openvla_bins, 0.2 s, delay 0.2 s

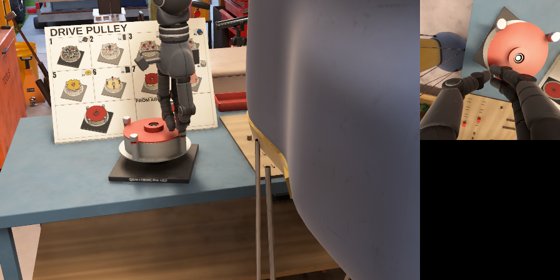R -66 -39 1076, 3 91 42, -42 -37 83, 0, tips 0 -9 175, 15 8 177, -15 11 178. Camera 534, -2 -91 -42

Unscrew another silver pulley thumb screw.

128 128 129 130 200 162 10 128 128 128 128 128 128 128 128 128
